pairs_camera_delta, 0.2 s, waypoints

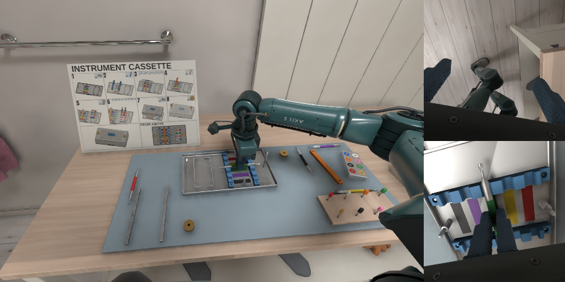R 87 72 615, 0 76 65, -11 -65 75, 8. L -487 244 218, -1 76 65, 30 -62 73, 110. Base. Camera 1310, 0 -76 -65

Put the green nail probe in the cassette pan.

R: position x=+0 y=+1 z=+1 rotation rx=-0.1 ry=+0.5 rz=+0.3 grip=+10 | L: position x=+0 y=-1 z=+0 rotation rx=-0.2 ry=+0.2 rz=+0.2 | base forward=+1 left=+0 turn_left=+0.0
